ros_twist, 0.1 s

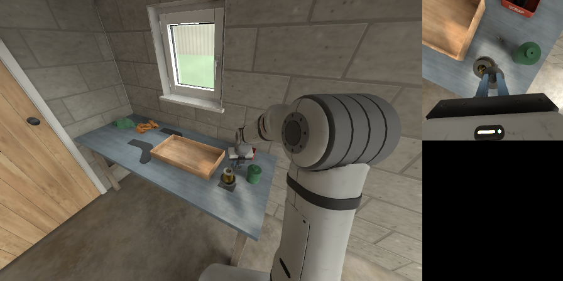R 559 103 202, 28 6 -96, 19 -98 0, 17. Base. Camera 11 162 727, 81 11 -58, 14 -99 0

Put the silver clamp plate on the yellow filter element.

twist: {linear: {x: 0.040, y: 0.105, z: -0.006}, angular: {x: -0.02, y: 0.01, z: 0.20}}
gripper: {position: 0.000}
cmd_vel: {linear: {x: 0.000, y: 0.000}, angular: {z: 0.00}}
